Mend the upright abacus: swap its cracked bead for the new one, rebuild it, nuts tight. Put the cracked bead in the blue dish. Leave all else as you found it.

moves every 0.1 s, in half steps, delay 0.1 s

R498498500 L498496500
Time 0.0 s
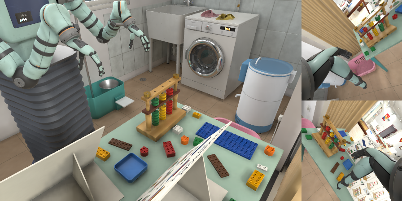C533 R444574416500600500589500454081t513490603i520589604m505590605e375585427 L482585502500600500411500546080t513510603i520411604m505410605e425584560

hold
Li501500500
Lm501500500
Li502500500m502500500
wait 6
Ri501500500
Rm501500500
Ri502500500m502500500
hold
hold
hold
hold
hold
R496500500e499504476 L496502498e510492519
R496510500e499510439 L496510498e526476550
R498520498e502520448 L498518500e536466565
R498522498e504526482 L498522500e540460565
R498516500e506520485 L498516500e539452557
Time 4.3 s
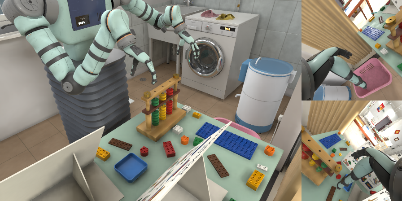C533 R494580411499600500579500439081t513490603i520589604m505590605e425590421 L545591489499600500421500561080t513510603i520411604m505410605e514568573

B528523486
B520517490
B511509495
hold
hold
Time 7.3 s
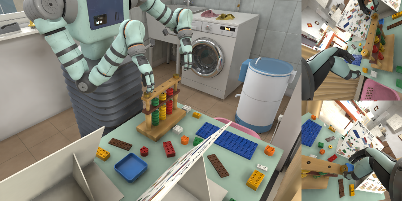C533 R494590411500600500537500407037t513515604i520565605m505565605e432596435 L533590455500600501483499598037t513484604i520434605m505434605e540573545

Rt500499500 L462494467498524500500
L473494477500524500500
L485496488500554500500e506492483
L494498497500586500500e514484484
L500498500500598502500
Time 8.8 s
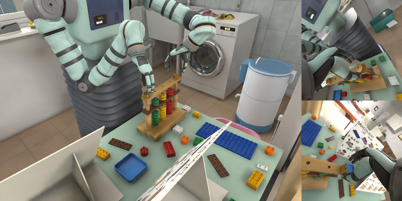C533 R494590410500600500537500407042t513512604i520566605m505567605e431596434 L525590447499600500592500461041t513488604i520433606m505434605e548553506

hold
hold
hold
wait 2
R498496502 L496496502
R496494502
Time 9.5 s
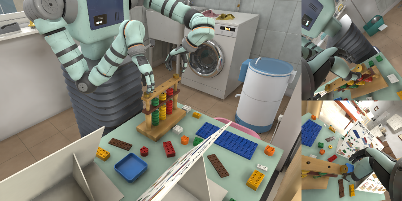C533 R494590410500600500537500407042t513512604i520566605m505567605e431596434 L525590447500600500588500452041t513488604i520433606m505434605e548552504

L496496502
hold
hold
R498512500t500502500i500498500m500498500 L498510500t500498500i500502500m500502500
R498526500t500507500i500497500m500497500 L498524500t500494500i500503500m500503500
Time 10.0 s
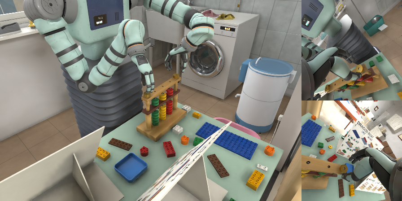C533 R494590411500600500537500407042t513512604i520566605m505567605e430596434 L525590447500600500588500453041t513488604i520434606m505434605e548552504

R496528500t500502500i500498500m500498500 L496528500t500498500i500502500m500502500
R496522500t500507499i500496499m500497499e482502470 L496524500t500493499i500504499m500503499
R498512502t500499500i500499500m500500501 L498512500t500501500i500500499m501500500
Rt500498500i500501500 L498502502i500499500m500499500
hold
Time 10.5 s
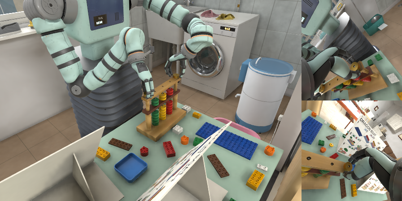C533 R494596410500600500537500407033t513517604i520563605m505564605e426597428 L524596447500600500588500453033t513483604i520437605m506437605e546556504

Ri500501500
Rm500500499
hold
Rt500505500i500495500m500494499 Lt500495500i500505500m500505500
Rm500495500
Ri500495500 Li500505500m500505500
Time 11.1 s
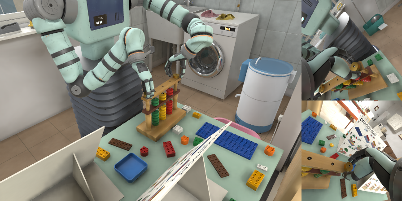C533 R494596410500600500537500407032t513517604i520562605m505561605e426597428 L524596447500600500588500453032t513483604i520438605m505438605e546556504

Rt500504500i500495500m500496500 Lt500496500i500505500m500505500
Ri500495500m500495500 Lt500496500i500505500m500505500
Rt500503500i500495500 Lt500501500i500505500m500505500
Rt500504500i500501500m500495500 Li500505500m500505500
Ri500501500m500501500 Li500501500m500502500
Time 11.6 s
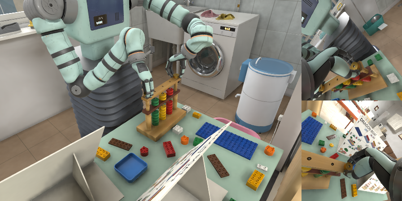C533 R494596410500600500537500407022t513522604i520557606m505555605e426597428 L524596447500600500588500453023t513481605i520445606m505445605e546556504

Rt500506499i499495499m500497499 Lt500489498i499504499m500503499
Rt501517494i499489497m500491496 Lt501479494i499508497m500507496
Rt502522492i498486496m499488495 Lt502475492i499511496m499510495
Rt502522492 Lt502476492
R498496502500490500500t502523491i498486496m500489495 L498496500500490500500t502476491i498512496m499512495
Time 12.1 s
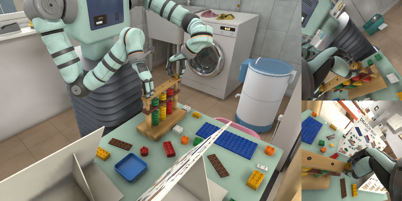C533 R494596410500600500537500407018t513524604i520556605m505554605e426597428 L525596447500600500588500453018t513477604i521447605m505446605e546556505

R498496502500472500500 L498496500500472500500t502475491
R498496502500458500500t503524491m500488495 L498496502500458500500
R498496502500454500500i498485495e467476407 L498496502500454500500i498512496
R498496502500456500500t504525490m499487495 L498496500500456500500t502474490i498513495m500513494
R498496500502456500500 L498496502498456500500t502473489
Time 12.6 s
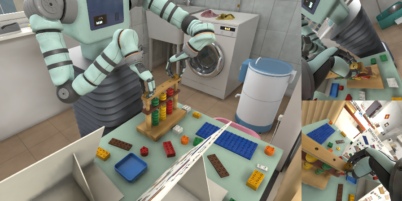C533 R494596410500600499564499423018t512524604i520555606m505554605e420594414 L525596447500600501599500483018t513477604i521447605m504446605e547560510

R498496502502464500500t504528488i498483494m500486494 L498496502498466502500
Rt504530486i498482493m500485493 L498496502500484502500t503472489i497513495m500514494
Lt503470488i497514495
R500496502500500498500i497483494 Lt504468486i497515494m499515493
hold
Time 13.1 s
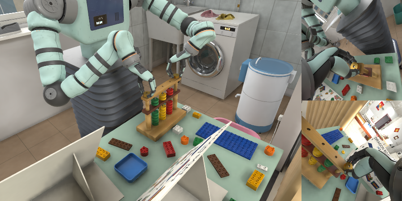C533 R494596410500600500578500438017t512524604i521554605m507554605e415589402 L525596447500600500600500503017t513477604i521448605m506446605e547563516

hold
hold
R500496502500488500500t505527489i497486495m498488494 L498496502500486500500t503473489i497513495m501512494
R500496502500470500500t505523491i497487496m498489495 L498496502500468500500t503476491i497511496m502511495
R498498502500440500500t505521492i497489496m498490496 L496496502500440498500t503478492i497510496m502509496e489530543
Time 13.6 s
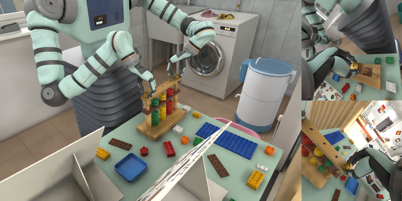C533 R494596410500600500583500444017t512524604i521554605m506553605e414588400 L525596447500600500599500511017t512477604i521448605m504447605e547563517

R498496502500412500500t505520493m499491496 L498496502500412498500t503480493i497509497m501509496
R498496502500400500500t504518494i498489497m500492497e463448443 L498496504498400500500t503481494m500508497
R498496502502400500500t503517494i499489497m501493497 L498496504498400500500i498509497e478536564
R500496502502400500500t501517495e502462466 L500496502498400500500t502482495i498508498
R500496502500398500500t500516495 L500496502498398500500e475530537
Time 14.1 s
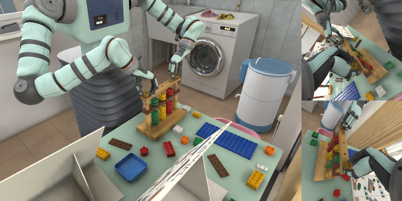C533 R494596410499600500593501536018t515523604i520556606m505553605e406573383 L524596446500600501549499587019t513478604i520447605m505446605e541573535

R500496500500398500500i499490497m500494498e541472479 L498496504500398500500t502483495m500508497
R500496500502400500500 L498496504500398500500e468532500
R500496500500400500500 L498496502498398500500t502484495i499509497
R498496502500398500500 L498496502498398498500e453544458
R498496502500398500500 L498496502500398498500
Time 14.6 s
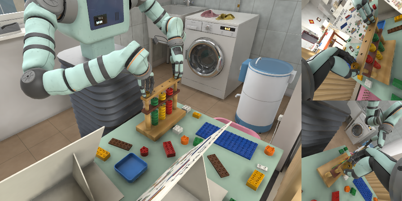C533 R494596411500600500533500595018t514524604i520556606m506554605e416567380 L525596447499600500464500593019t513477604i520447605m506446605e534580535

R498496500498398500500 L498496500500398498500
R498496500498398502500e584460508 L498496500500398498500
R498496500498406502500 L496496502500404498500
R498496500498442500500t502515496 L496496502502440496500
L496496502
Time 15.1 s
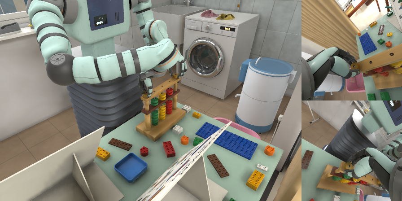C533 R494596411500600500445500583018t513524604i520556606m505554605e438556380 L525596447499600499404499529019t513478604i520447605m506446605e505596515

hold
hold
L500496502500500500500
Rt501508498i499495499m500496499 Lt501492498i499504499m500504499
Rt499500500i500499500m500499500 Lt499500500i500501500m500501500
R498496500500510500500t500499500i500501500m500501500 L498494500500510500500t500501500i500499500m500499500
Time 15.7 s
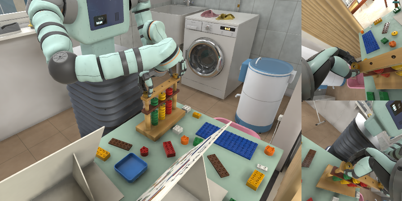C533 R494596411500600500442500581019t513524604i520556606m506554605e439555380 L524596447500600500403500525019t513478604i520447605m506446605e500596512

R498492500500526500500t500498500i500502500m500502500 L498492500500524500500t500501500i500498500m500498500
R498492500500550500500t500498500i500502500 L500492500500548500500t500501500i500497500m500497500
R498496502500578500500t500497500i500502500m500502500 L500494502500578500500t500502500i500497500m500497500
R500496502500594500500t500493500i500507500m500508499e430542498 L500496504500596500500t500507500i500491500m500492500
R500496502500600500500i500506500m500509499 L499496506500600502500
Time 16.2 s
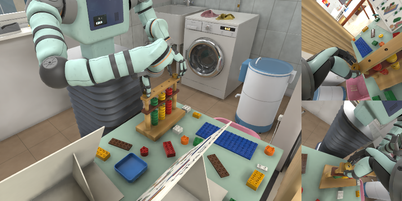C533 R494595410500600500476500597025t513521605i521559606m506558606e432559379 L524595446501600500419501559026t513482605i521444605m506443606e518592521

R498498502500602500500m500506499 L500494504500600504500t500504500e578438568
R498498502500602498500i499501499m500501500e427536507 L500494502500602504500t500500499
R498498502500602498500 L498496502500602502500t500498500i499499500
R498498500500600498500e444526513 L498496502498600502500e529466510
R498496500500600498500 L502496502500600504500
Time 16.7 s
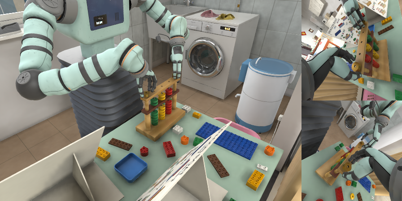C533 R494595410499600499573501568037t513515605i520564605m506565605e409569380 L524595447502600501512499599037t513486604i520436605m506436606e541574537

R500496502500600498500e473528523 L500496500500600504500e522470468
R500498504500602498500 L500496500500600502500
R500498504500602498500e514540534 L498496502500602502500e518472438
R500498502500600498500 L498498502500602502500
R500498502498602498500e554552557 L498498500500602500500
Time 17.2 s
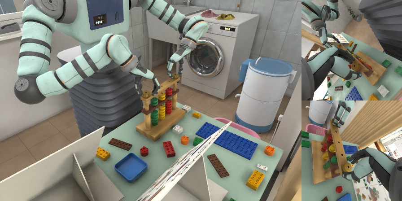C533 R494595410499600501598501479037t513515605i520564605m506565605e409578388 L524595447500600500589500546037t513485605i520436605m506436606e547565524

R500496502498602500500 L498496500500600500500
R500496502498602500500e572580634 L498496502500600500500
R500498504496586500500 L498498502502586500500
R497500506496560500500 L498500502502560500500
R498500504496536500500 L498500502500534500500
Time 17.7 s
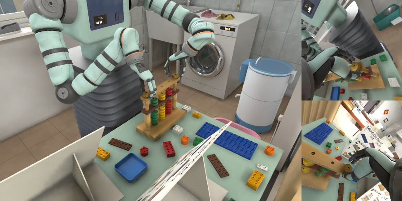C533 R494595410500600501551501414037t513515605i520564605m506564605e423594414 L524595447500600500594500466037t513485605i520436605m506436606e548556508

L498498500500514498500
hold
R498498502500500500500
hold
L498498502
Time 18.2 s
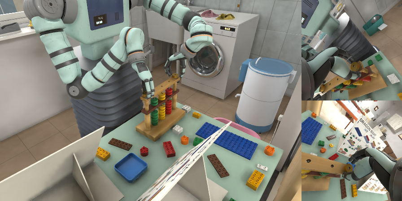C533 R494596410500600500537500407037t513515605i520564605m506564605e426596424 L524596447500600500588500452037t513485605i520436605m506436606e547554505

hold
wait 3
R498496504t500506500i500496500m500495500 L498498502t500494500i500505500m499506500
R495496507 L496498502
Ri500496500m500495500 Li500505500m500506500
Rt500505500i500496500m500495500 Lt500495500i500505500m500506500
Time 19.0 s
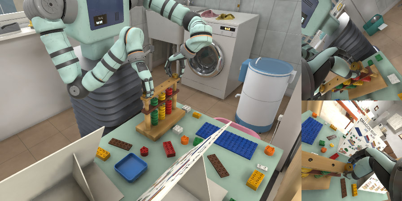C533 R494596411501600500537500407028t513520605i520561605m506560605e426596425 L524596447500600500588500452027t513480605i520440605m505442606e547554505

Rt500504500i500496500m500495500 Lt500495500i500505500m500506500
Rt500504500i500496500m500495500 Lt499500500i500506500m500506500
Rt500499500i500496501m500500499 Li500506500m500501500
Ri500496500m500501499 Lt500494498i500502499m500503498
Rt500502499i501500500m500497499 Lt501487497i500503498m500506497
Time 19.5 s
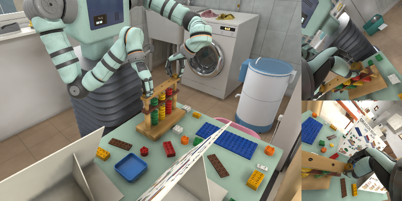C533 R494596411500600500537500407023t513522605i520556606m506558606e426596425 L524596447500600500588500452022t513480605i520446606m505445606e547554505

R498498502500498500500t500509498i500498499m500494499 L500498502500498500500t501481494i499506497m500509496
R498498502500488502500t501513497i499495498m499492498 L498496502500486500500t501482495i499508498
R498496502500470500500 L498496502500468500500e500520520
R500496500500436500500e456456364 L498496502500438500500t501486496i499506499m499508497
R498496500500408500500t500512497i499495499m500493498 L498496502500410500500t502488497i499504499m499507497
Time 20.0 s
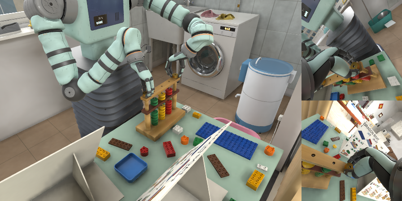C533 R494596411500600499560500420019t513523604i520555605m505556605e421592409 L524596447500600500597500478019t512477604i520446605m506445606e547559510

R496496500502396500500t500514496i500495499m500492498 L498496500498398500500
R498494500502394500500t500516495i500494498m500492497 L500496500498394500500t502485496i499505498m499508497e490544581
R498494500502394500500e445440437 L500496502498394500500t501483495i499507498m499509497
R498496498502394498500 L500496502500394500500
R500496498502394498500e484458466 L500496502498394500500e481530560
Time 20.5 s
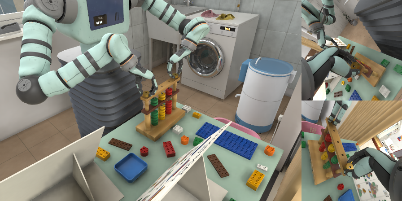C533 R493596411499600499600501498019t513524604i520554605m505556605e407575385 L524596447501600501577499563019t513477604i520446605m505445606e546567528

R500494498502394498500 L500496502498396500500
R500494498502394500500e533470480 L500496502498396500500e475530527
R502496498502394500500 L500496502498396500500
R502496500502394500500 L500496502500394500500e466538482
R502496500502394500500 L500498502500394500500
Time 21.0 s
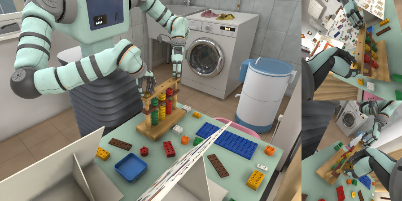C533 R493596411500600499554501584019t514524604i520555604m505556605e411565378 L524596447499600500487500599019t513477604i520446605m505445606e540575538

R502496502502392500500e586472502 L500498502500394498500e441554436
R502496502500394500500 L500498502500394498500
R502496502500394500500 L500498500500394498500
R502496502500400500500 L500498500502402496500
R502496502498438500500t498515495m500491497 L498498502504440497500
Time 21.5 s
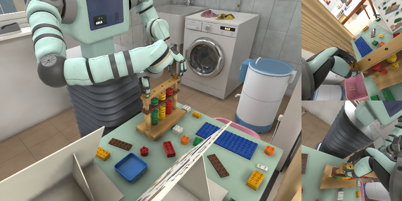C533 R493596410500600501450500586019t514524604i520555604m505556605e437554379 L525596447499600498406499533018t513478605i520447605m505446606e508595516

L496498503
R502496504500496502500t498513496i499496499m501492497 L498498504502498498500t502485496i499505498m500507497
Rt499511497m501492497 Lt502488497i499504499m501506498
Rt499510497i499497499m500493497
Rt499508498i499497500m500494498 Lt501491498i499503499m500505498
